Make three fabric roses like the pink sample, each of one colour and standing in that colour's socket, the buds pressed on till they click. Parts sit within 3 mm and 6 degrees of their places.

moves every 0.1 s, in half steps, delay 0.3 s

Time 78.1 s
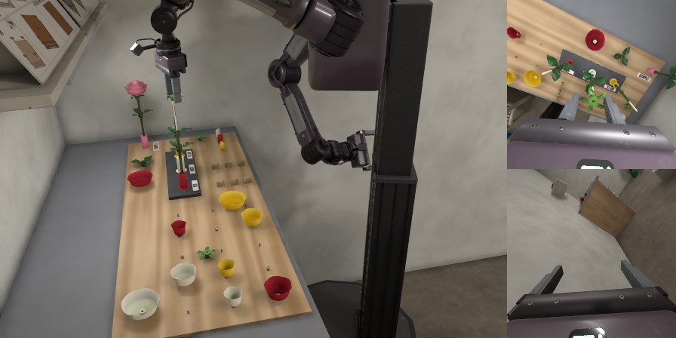C528 R608679621590518541512579440110e522610631 L440605560500600500451500587045e475514497

L496508494
L501510498
L503510499
L503510499
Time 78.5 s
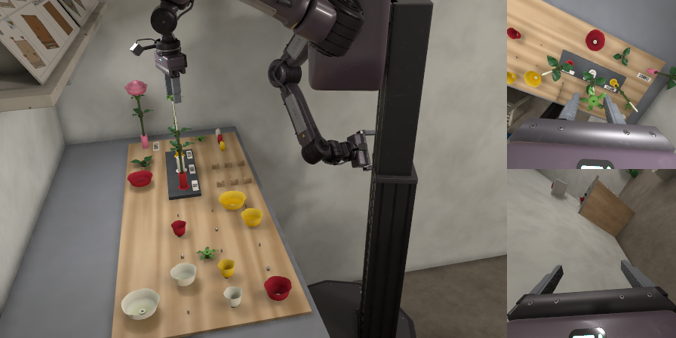C528 R608679621590518541512579440110e522610631 L439606559500600500451500587045e475515497

L503510499
L503510499
L503510499
L504510500
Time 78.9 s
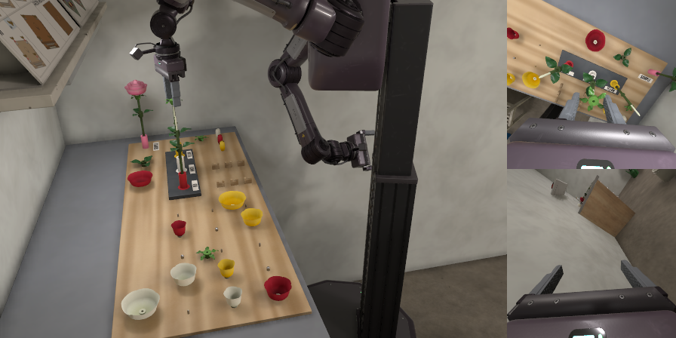C528 R608679621590518541512579440110e522610631 L439608559500600500451500587045e474516497

L504510500
L503510499
L503508499
L503508499
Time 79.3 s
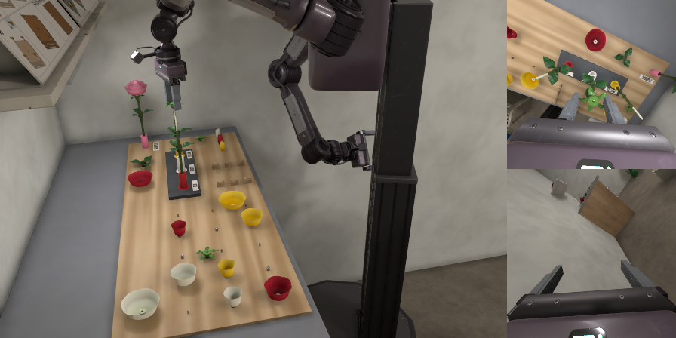C528 R607679621590518541512579440110e522610631 L439611559500600500451500587045e473517497

L503510499
L503510499
L503510499
L503510499
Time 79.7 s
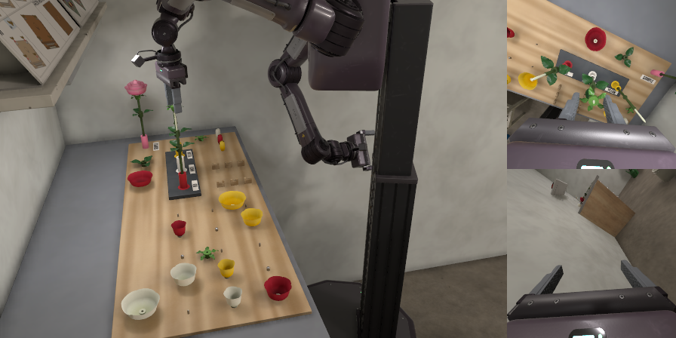C528 R608679621590518541512579440110e522610631 L439614559500600500451500587045e473518497

L501510498
L501510498
hold
hold
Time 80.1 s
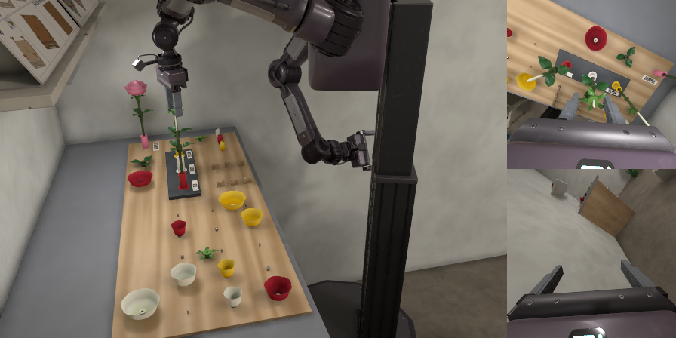C528 R608679621590518541512579440110e522610631 L439616560500600500451500587045e472520497

hold
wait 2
L503498497
hold
L503500497
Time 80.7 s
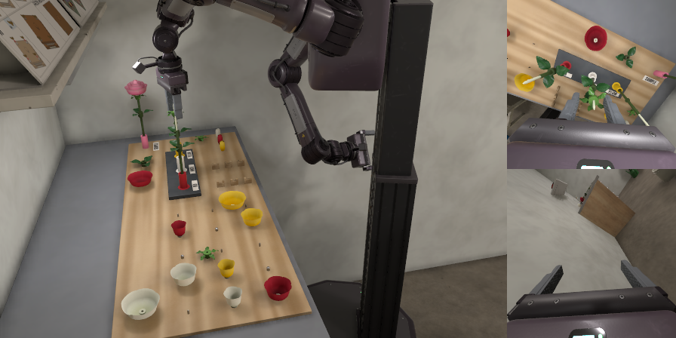C528 R608679621590518541512579440110e522610631 L439617559500600500451500587045e472520497

hold
hold
L503498499500500500510
L503498499500500500508
hold
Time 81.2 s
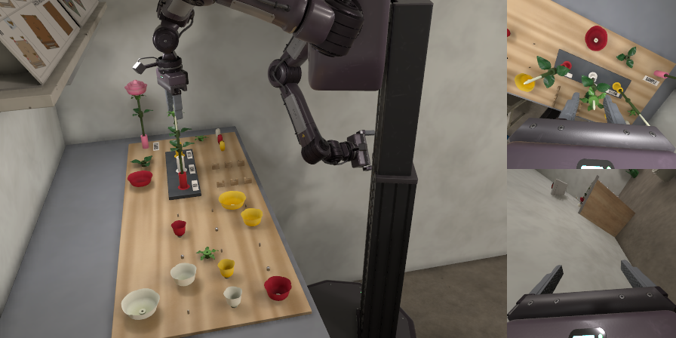C528 R608679621590518541512579440110e522610631 L439617559500600500451500587045e472520497

hold
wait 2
L501496498
L503486499
L503472499
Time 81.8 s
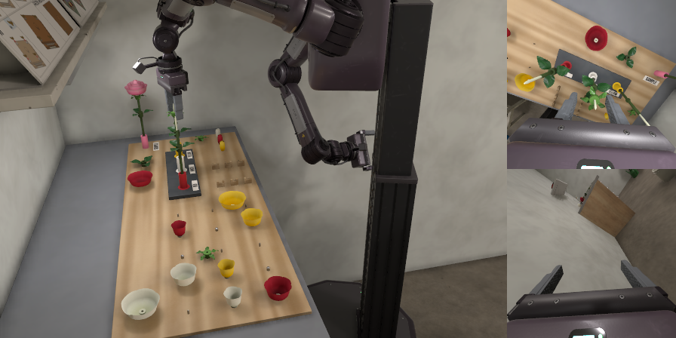C528 R608679621590518541512579440110e522610631 L439617559500600500451500587053e472520497

L503462499
L503458497500500500507
L501460492
L496466479500498500500
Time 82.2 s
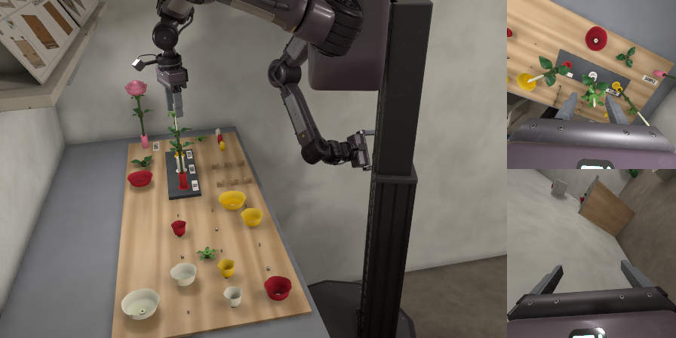C528 R607679621590518541512579440110e522610631 L439612559500600500451500587053e473518497

L489474450500496500500e511482468
L484482421500496500500
L485494402500494500500
L490508391500494500500
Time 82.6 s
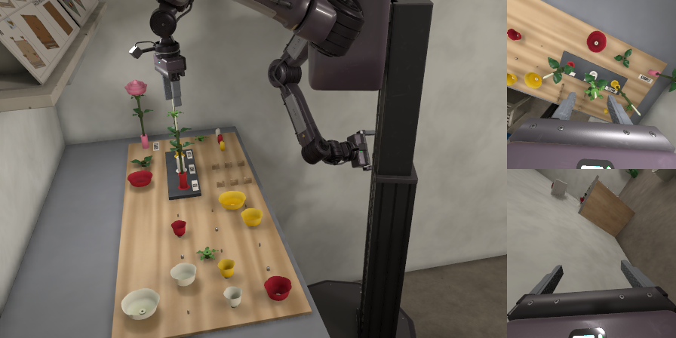C528 R608679622590518541512579440110e522610631 L438605556500600500450500587060e475514492

L502520392500494500500
L517530394500494500500e526512420
L527536401500494500500
L534540404500494500500
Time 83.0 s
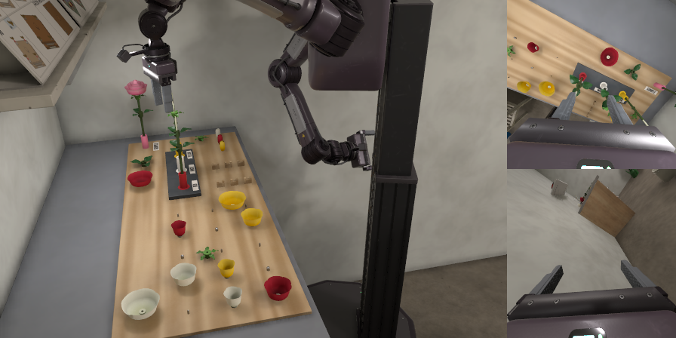C528 R607679621590518541512579440110e522610631 L435605534500600500446500584060e479515474

L536544405498494499500
L538546410498494499500
L540546411499494502500e545550426
L542548411499494502500e554554423
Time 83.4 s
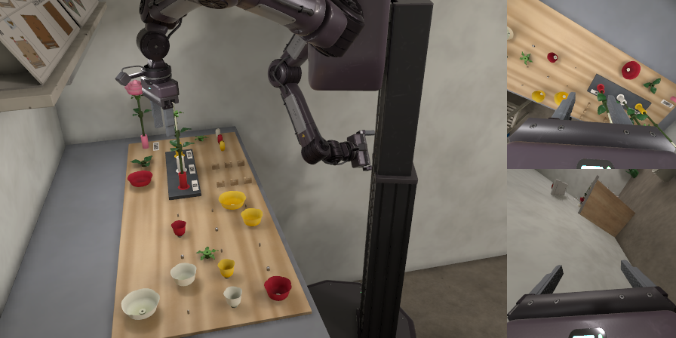C528 R608679621590518541512579440110e522610631 L441614512500600501442499582060e488520456

L544550412500494500500e557562433
L546550413e563564438
L545550415498496499500e567566446
L544552417498494499500e570566454
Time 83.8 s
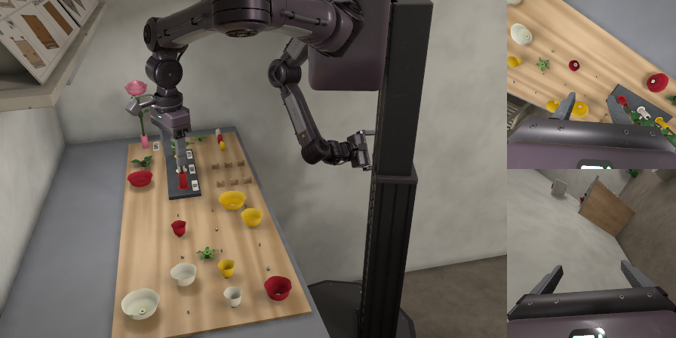C528 R608679621590518541512579440110e522610632 L451626490500600501438499579060e500532440

L540552421500494500500e569554464
L538550427499494502500e563540475
L534550434497494501500
L531552442498494499500
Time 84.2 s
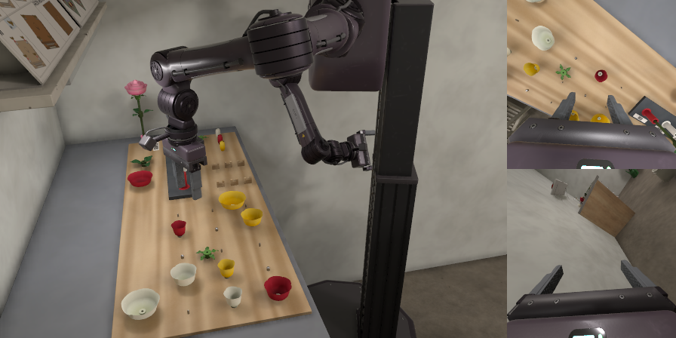C528 R607679621590518541512579440110e522610632 L460637473500600500436500577060e516546429

L522548457500496500500
L515540474
L507522488499498502500
L503506497
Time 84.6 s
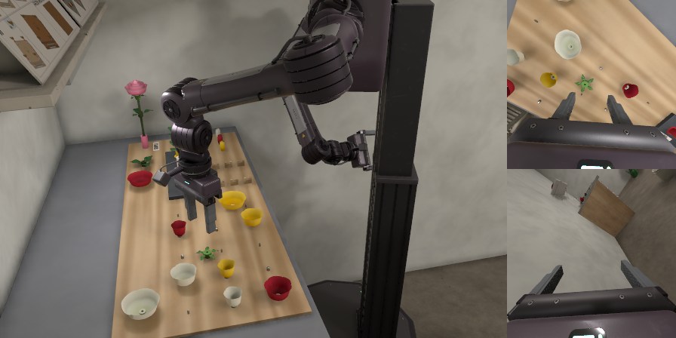C528 R608679621590518541512579440110e522610632 L467648459500600500433500574060e526551426

hold
hold
hold
hold
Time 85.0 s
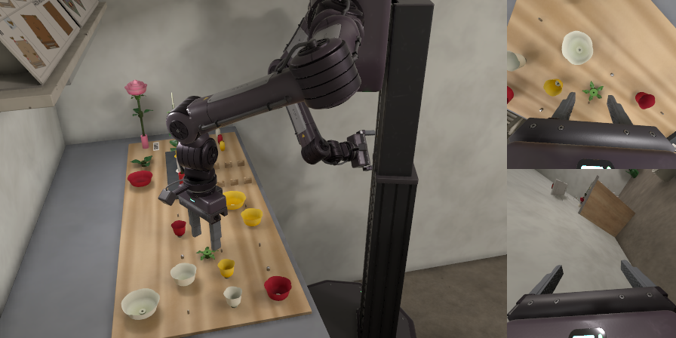C528 R607679621590518541512579440110e522610632 L468653457500600500432500573060e527551426

L502498505
hold
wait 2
L501514503
L503532503
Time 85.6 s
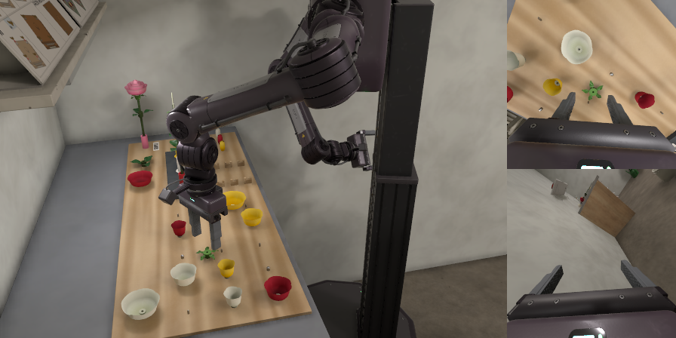C528 R607679621590518541512579440110e522610632 L468653457500600500432500573060e527551426

L504536502
L502530501
L502528501
L504524502e484504506
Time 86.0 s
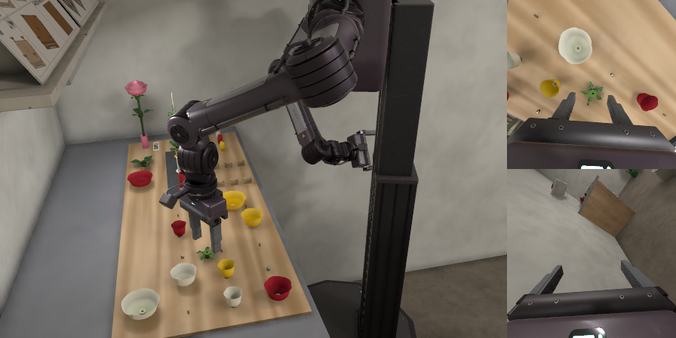C528 R607679621590518541512579440110e522610632 L468659457500600500432500573060e523550427

L504512502e492504503
L502502501e497502503
Le497500503
L502498501500500500480
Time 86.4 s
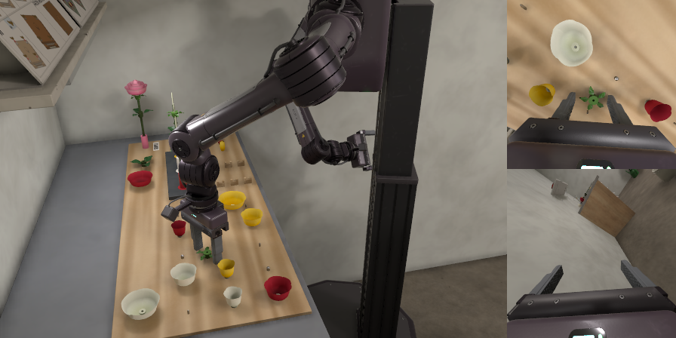C528 R608679621590518541512579440110e522610632 L468664457500600500432500573060e521551428

hold
hold
hold
hold
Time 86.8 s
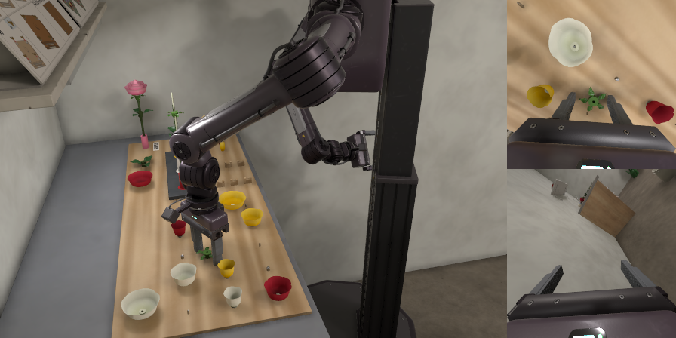C528 R607679621590518541512579440110e522610632 L468664457500600500432500573060e520551428

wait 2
L503498503500500500492
hold
L502498501
hold
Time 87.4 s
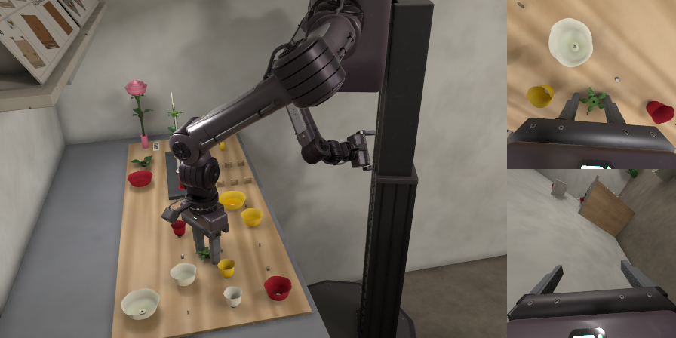C528 R607679621590518541512579440110e522610632 L468664457500600500432500573045e520551428

hold
hold
L500484504
L497468512500502500500
L485454531500504500500
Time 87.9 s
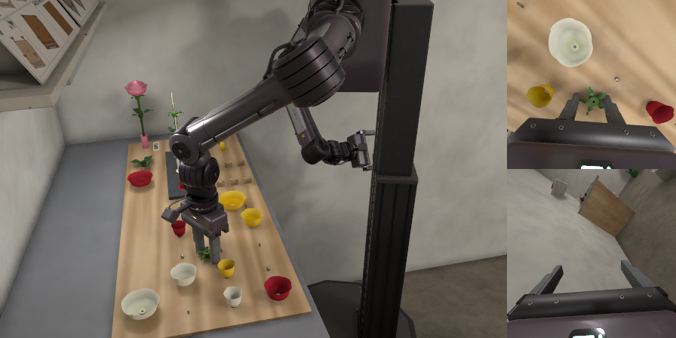C528 R607679621590518541512579440110e522610632 L468664457500600500432500573045e520551428

L474444550500504500500e474494511
Re497500501 L464436565500506500500e457494514
L460434574500508500500
L460436579500506500500
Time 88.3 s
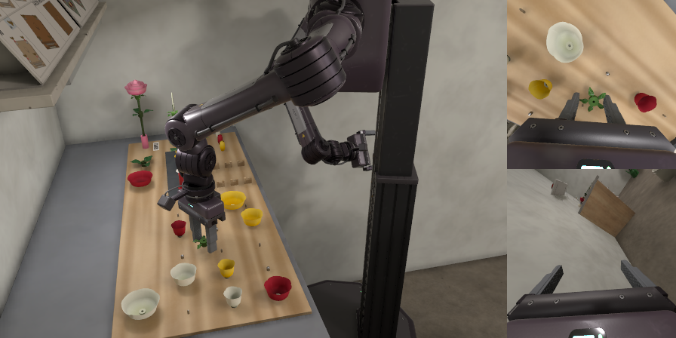C528 R608679621590518541512579440110e522610632 L463653465500600500434500575045e519550428

L458434578500506500500
L458434578500506500500
L457434580500506500500e429464548
L459434580500508500500e430452557
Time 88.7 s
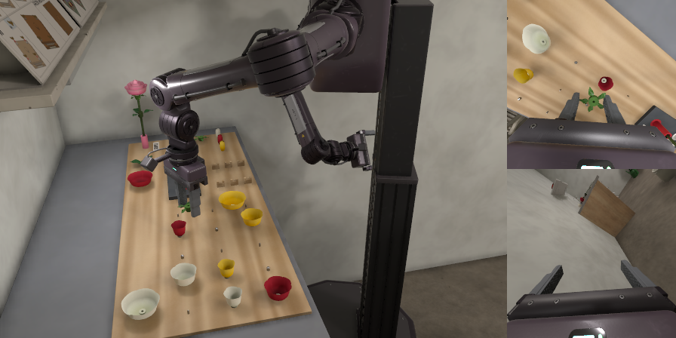C528 R607679621590518541512579440110e522610632 L454641479500600500438499578045e507547433

L464434580500508500500e440442559
L469434583500506500500e446436566
L473434584500506500500e453438569
L480434587500508500500e461440570
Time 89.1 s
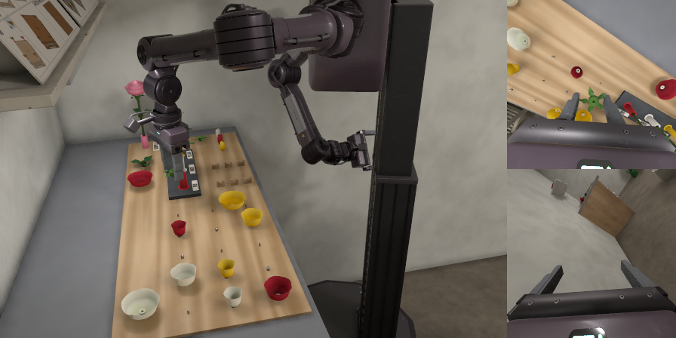C528 R607679621590518541512579440110e522610632 L445626497500600500442500581045e492537444

L488436589500508500500e469440574
L505436589500508500500e479442569
L522444587500506500500e485454561
L527458575500506500500e493460553
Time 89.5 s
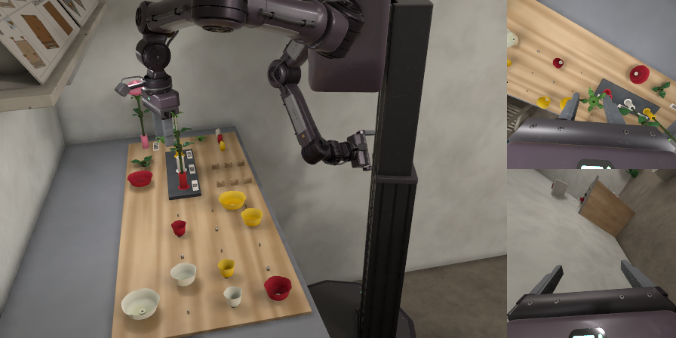C528 R607679621590518541512579440110e522610632 L439610518500600500447500585045e484523460

L523476558502506501500e496468544
L516498535
L507514514
L504514502
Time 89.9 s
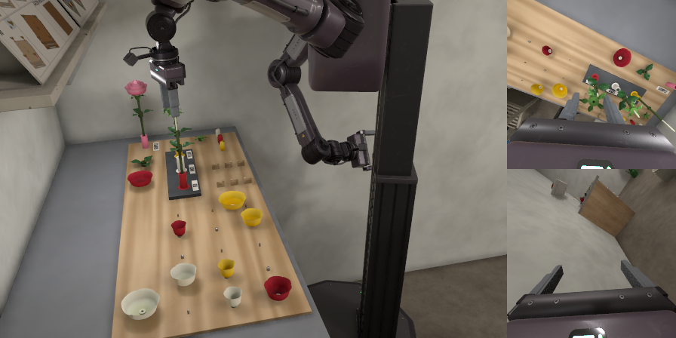C528 R608679621590518541512579440110e522610632 L444603532499600500450500587045e482513471

hold
hold
hold
L502498501
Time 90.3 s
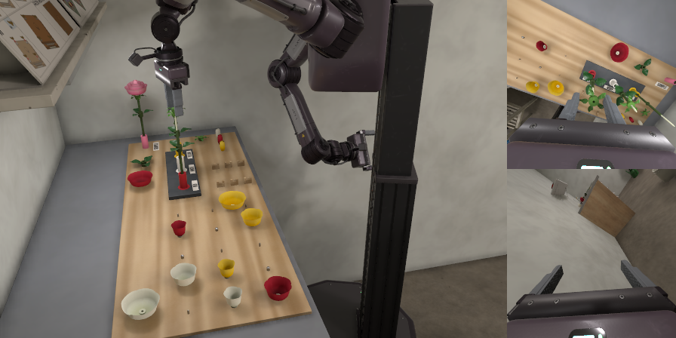C528 R607679621590518541512579440110e522610632 L444605534500600500451500587045e481514472

hold
L500502500
L499506497
L499508497
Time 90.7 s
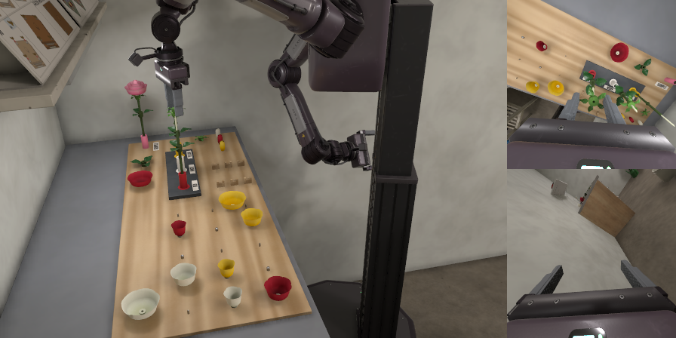C528 R608679621590518541512579440110e522610632 L444605534500600500451499587045e481514472

L500508500
L502508501
L503510499
L504510500
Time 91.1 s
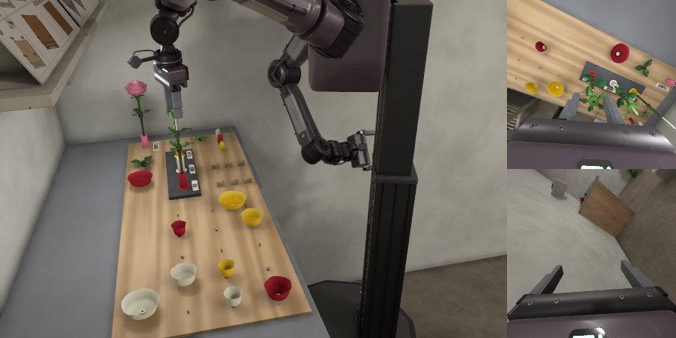C528 R607679621590518541512579440110e522610632 L444607534500600500451500587045e481515472

L504510502
L502510501
L502510501
L504508500
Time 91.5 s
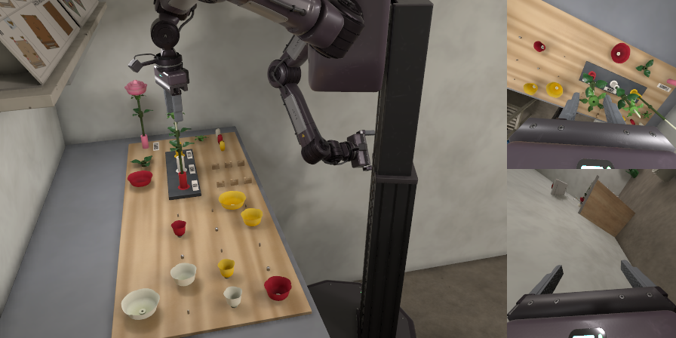C528 R608679621590518541512579440110e522610632 L444610534500600500451500587045e480516472

L504508500
L503510499
L503510499
L502510501
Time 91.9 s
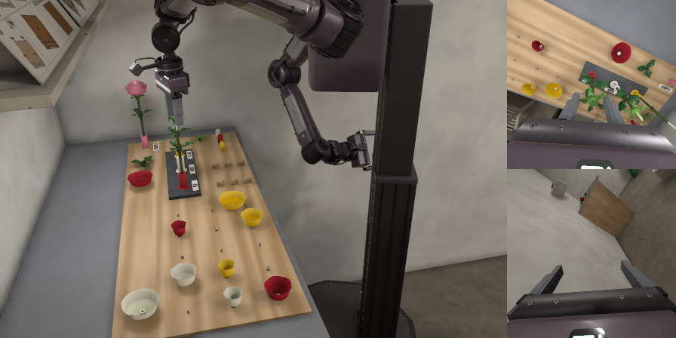C528 R607679621590518541512579440110e522610632 L444612534500600500451499587045e479517472

L502510501
L502508501
L502508501
L504510500
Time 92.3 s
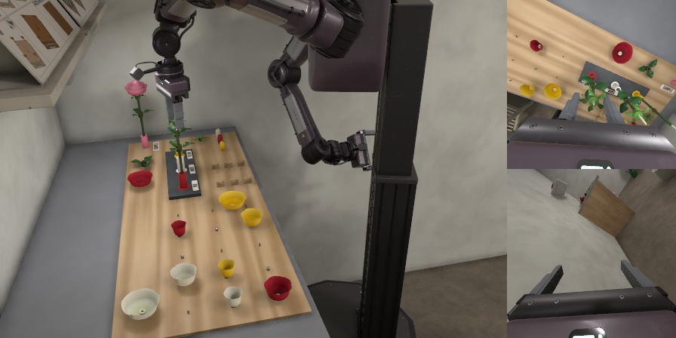C528 R607679621590518541512579440110e522610632 L444615534500600500451500587045e479519473

L504510500
L503508499
hold
hold
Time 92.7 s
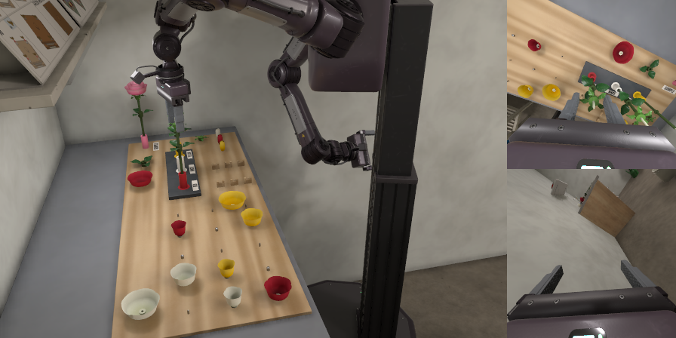C528 R608679621590518541512579440110e522610632 L444617534500600500451500587045e478520473

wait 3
L503498499
hold
hold
L503498499500500500510
L503498499500500500508
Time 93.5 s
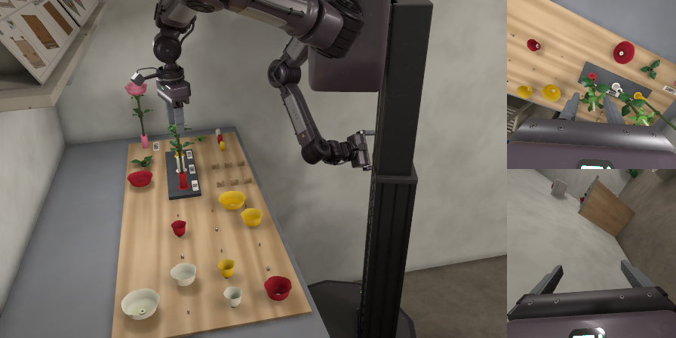C528 R607679621590518541512579440110e522610632 L444617533500600500451500587045e478520473

hold
hold
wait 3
L502488501
L504478502
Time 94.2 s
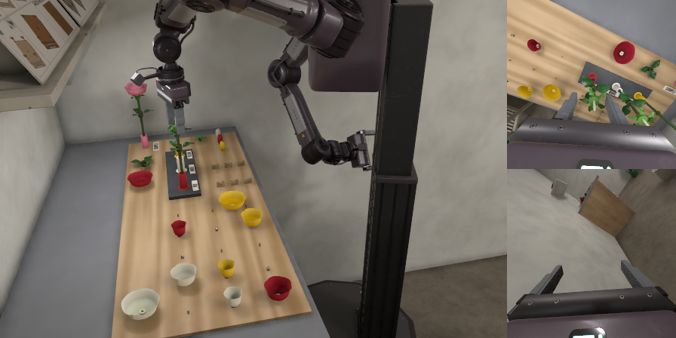C528 R607679621590518541512579440110e522610632 L444617533500600500451500587053e478520473

L504470502
L503468499500500500489
L503456499e511476505
L502446501
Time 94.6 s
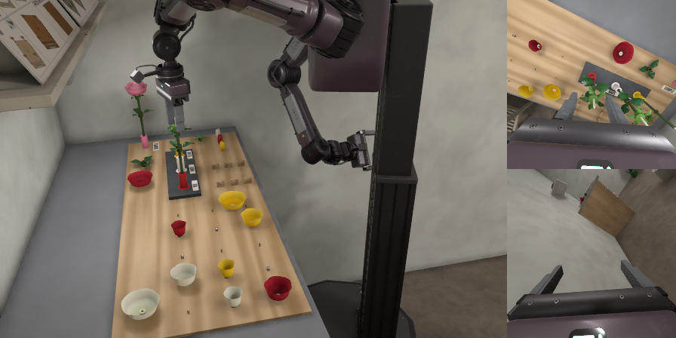C528 R607679621590518541512579440110e522610632 L444614534500600500451499587053e479518472

L502448501
L503456499
L503474499
L502490501
